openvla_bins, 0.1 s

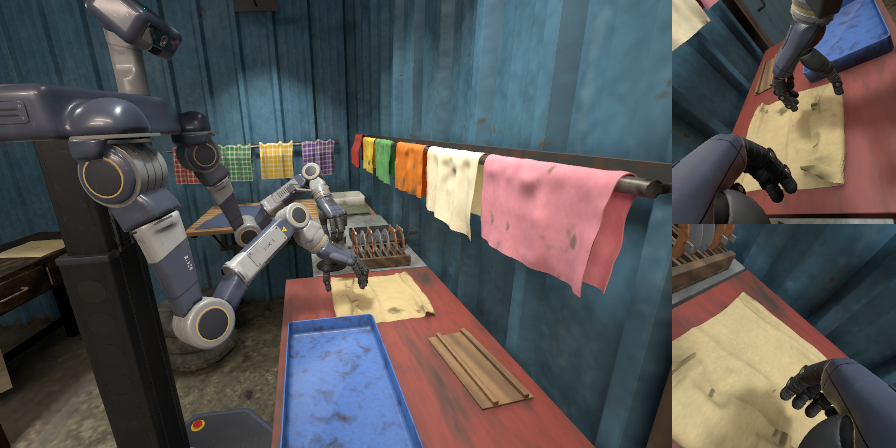R 23 163 875, 10 95 29, 98 -14 12, 73, tips 15 3 124, 21 92 125, 4 91 125, -12 89 121, -28 93 108. L -15 49 1060, 7 98 20, -55 -13 83, 30, tips 15 -24 124, 24 -69 125, 6 -70 125, -10 -40 66, -22 -39 60. Base. Camera 1290, -5 -96 -29

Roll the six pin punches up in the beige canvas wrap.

128 131 130 128 130 130 173 128 130 128 128 127 128 128 128 128 128 128 128 128 128 128 127 128 129 129 131 127 79 128 128 128 128 128 128 128 128 128 128 128 128 128 128 128 128 128 128
